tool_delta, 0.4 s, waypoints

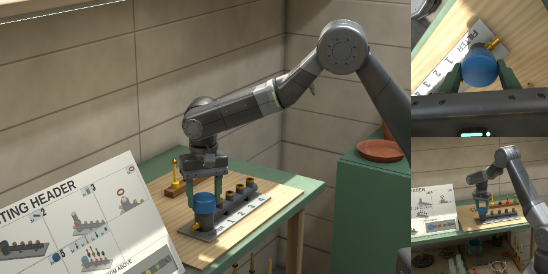R -10 704 1424, 0 100 1, -97 0 -26, 57. Camera 796, 0 35 94, 100 1 0

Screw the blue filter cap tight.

R499500501499501603494
